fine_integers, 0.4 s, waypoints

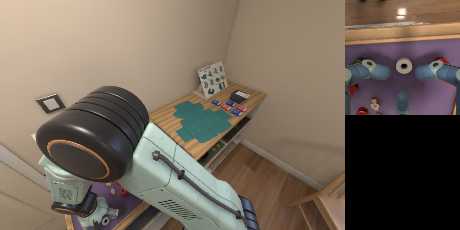R 325 280 899, -1 -1 -100, 54 84 -1, 38, tips 0 -27 133, 23 14 133, -23 14 133. Base. Camera 34 154 1571, 58 -50 -64, -65 -76 0
32479,28025,89915,-8847,-30100,107,3795,0,-2687,13304,2322,1369,13277,-2341,1367,13267,0,0,0

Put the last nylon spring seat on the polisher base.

32478,28241,85754,-8863,-30105,7,3811,0,-2681,13304,2419,1416,13201,-2362,1327,13275,-1,-2,0
